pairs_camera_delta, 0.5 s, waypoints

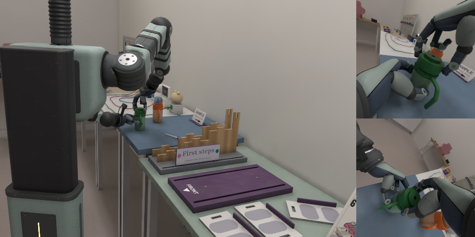R -188 -42 1585, -5 96 28, -73 -23 65, 54, tips 13 6 105, 20 72 105, 5 73 105, -8 34 55. L -197 15 1599, 86 28 42, 35 28 -90, 47, tips 12 -10 104, 20 -70 105, 5 -69 105, -9 -36 47. Base. Camera 516, 5 -96 -28

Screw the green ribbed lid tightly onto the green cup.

R: position x=+1 y=+1 z=+0 rotation rx=-1.5 ry=+22.9 rz=+6.9 grip=-19 thumb thumb_x=+1 thumb_y=+18 thumb_z=-1 index index_x=-1 index_y=-9 index_z=+0 middle middle_x=+0 middle_y=-9 middle_z=-1 ring ring_x=+0 ring_y=+0 ring_z=-2 | L: position x=+0 y=+0 z=+0 grip=-15 thumb thumb_x=+2 thumb_y=-29 thumb_z=-7 index index_x=-1 index_y=+15 index_z=-2 middle middle_x=-1 middle_y=+16 middle_z=-4 ring ring_x=+0 ring_y=+0 ring_z=+0 | base forward=+0 left=+0 turn_left=+0.0
